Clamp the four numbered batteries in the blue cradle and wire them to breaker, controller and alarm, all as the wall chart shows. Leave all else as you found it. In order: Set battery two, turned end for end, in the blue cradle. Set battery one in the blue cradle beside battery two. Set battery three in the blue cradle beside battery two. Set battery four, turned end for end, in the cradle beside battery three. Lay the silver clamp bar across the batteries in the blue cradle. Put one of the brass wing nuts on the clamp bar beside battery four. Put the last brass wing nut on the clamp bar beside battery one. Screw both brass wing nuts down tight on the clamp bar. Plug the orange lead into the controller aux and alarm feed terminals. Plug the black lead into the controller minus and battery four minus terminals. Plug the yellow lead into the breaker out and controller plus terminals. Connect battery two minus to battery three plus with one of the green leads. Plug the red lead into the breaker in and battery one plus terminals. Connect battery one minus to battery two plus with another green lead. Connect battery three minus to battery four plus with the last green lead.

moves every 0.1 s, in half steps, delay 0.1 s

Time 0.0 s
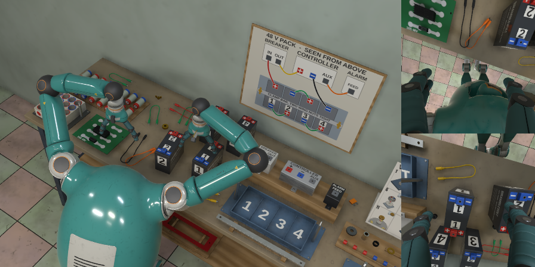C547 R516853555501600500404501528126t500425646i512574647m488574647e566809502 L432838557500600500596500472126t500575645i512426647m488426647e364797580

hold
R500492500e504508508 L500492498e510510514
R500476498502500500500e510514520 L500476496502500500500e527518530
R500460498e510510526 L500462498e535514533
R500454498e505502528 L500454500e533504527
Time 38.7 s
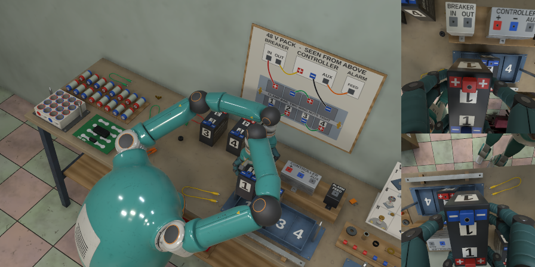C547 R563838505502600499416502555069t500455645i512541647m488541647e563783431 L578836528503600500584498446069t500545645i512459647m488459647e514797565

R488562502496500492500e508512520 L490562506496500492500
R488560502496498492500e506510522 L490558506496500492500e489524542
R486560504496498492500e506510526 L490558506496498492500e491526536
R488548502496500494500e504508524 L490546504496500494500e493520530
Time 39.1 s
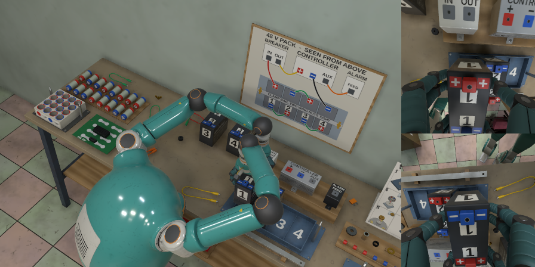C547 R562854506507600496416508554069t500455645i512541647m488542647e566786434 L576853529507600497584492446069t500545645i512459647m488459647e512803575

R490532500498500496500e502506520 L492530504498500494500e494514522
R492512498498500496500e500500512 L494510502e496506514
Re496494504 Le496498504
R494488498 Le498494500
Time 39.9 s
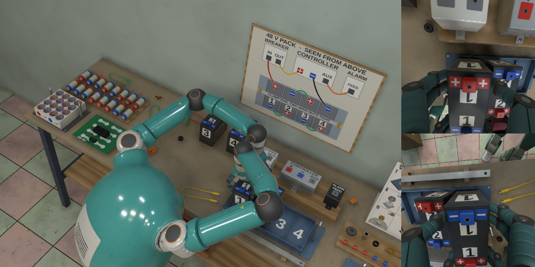C547 R561864506510599494417511554069t500456645i512542647m488542647e567788438 L576862530510599496584489446069t500545645i512459647m488459647e511808579

hold
hold
R496492498 L498490500498500498500
R496496498 L500494500
R496498496 L500498498
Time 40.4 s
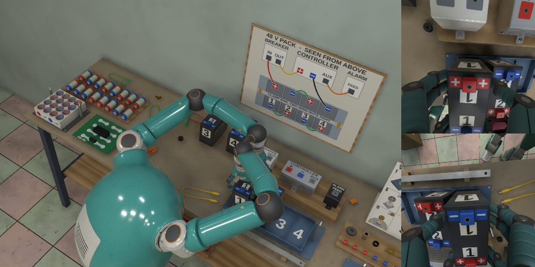C547 R561865506510599494417511554069t500456645i512542647m488542647e567788438 L576863530510599495584488447069t500545645i512459647m488459647e511808580

R496498496 L498496498
R496500496 L498496498
R494498498 L496496500
R494498500 L496498500
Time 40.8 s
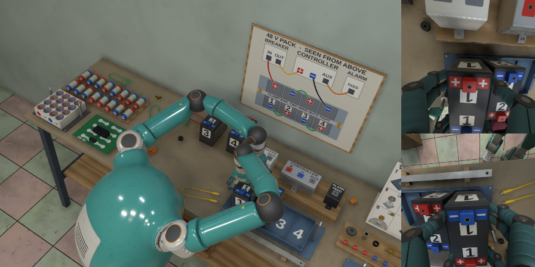C547 R561867506510599494417511554069t500456645i512542647m488542647e568789438 L576866529510599495584488446069t500545645i512459647m488459647e512809580

R494498500 L496498502
R496498498 L498496500502500500500
R496498496502500502500 L498496498
R498498496e502502494 L500496498502500502500
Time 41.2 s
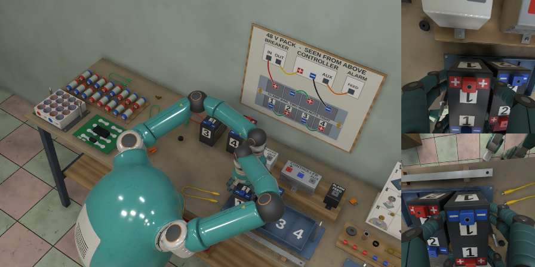C547 R561870506510599494417511554069t500456645i512542647m488542647e568790439 L576868529510599496584489446069t500545645i512459647m488459647e512810580

R496498498502500502500e500500500 L498496498502500502500
R496496498 L498496500502500500500
R494498498 L496496500
R494498498 L496498500
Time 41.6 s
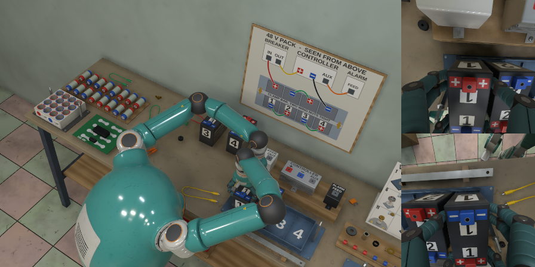C547 R562872506508600496416509554069t500456645i512542647m488542647e569792438 L577870529508600497584491446069t500545645i512459647m488459647e513811578

R494498500 L496498500
R494498498 L494498500
R494502498 L494500500
L494502500
